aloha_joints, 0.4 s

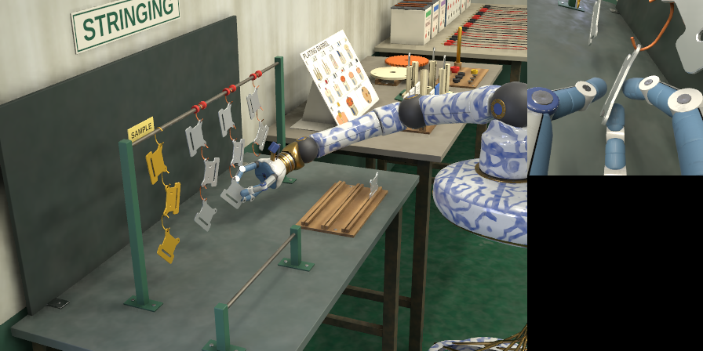R joints 38 105 78 71 -6 33 -2, 698 212 85, 35 92 -19, 91 -38 -17, 18, tips 0 -17 147, 14 8 146, -15 9 146. Torso joints 511. Base. Camera -129 1777 855, 40 -83 -38, -91 -42 -4
[0.660, 1.832, 1.365, 1.232, -0.103, 0.570, -0.043, 0.12, 0.000, -0.017, 0.147, 0.014, 0.008, 0.146, -0.015, 0.009, 0.146, 0.511, 0.000, 0.000, 0.000]

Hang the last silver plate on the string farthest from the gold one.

[0.767, 1.834, 1.332, 1.321, -0.111, 0.574, -0.062, 0.12, 0.000, -0.017, 0.146, 0.014, 0.008, 0.146, -0.015, 0.009, 0.146, 0.511, 0.000, 0.000, 0.000]
